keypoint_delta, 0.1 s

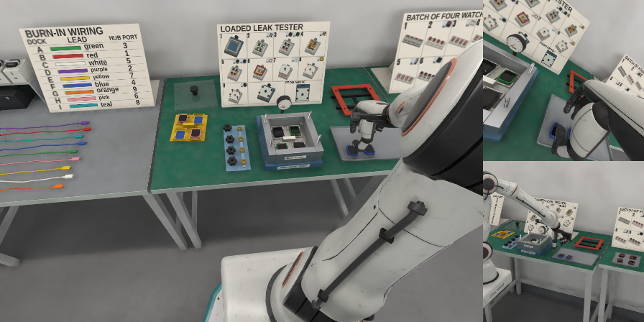R 379 606 534, -1 100 1, 13 0 99, 20, tips 24 37 155, 24 96 157, 9 62 105, -14 57 94, -30 55 85. Base. Head -6 54. Camera 673, 0 81 59, 100 0 0

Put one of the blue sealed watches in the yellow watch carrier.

R510527499502499503500499495t500500500i500500500m500499500l500500500 B500500500 E500500
